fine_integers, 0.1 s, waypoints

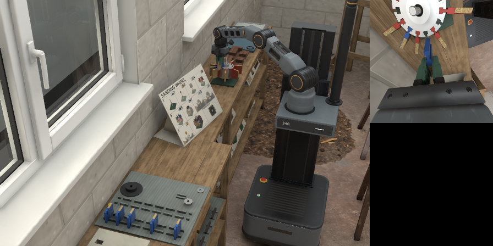R -264 -527 172, 0 0 -100, 26 97 0, 9. Base. Camera 2395 157 1437, -80 -27 -53, -32 95 0
-26428,-52748,17246,-4132,-31123,0,950,0,0,0

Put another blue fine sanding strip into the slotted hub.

-27205,-53156,17072,-3589,-31098,75,19,-11,0,1
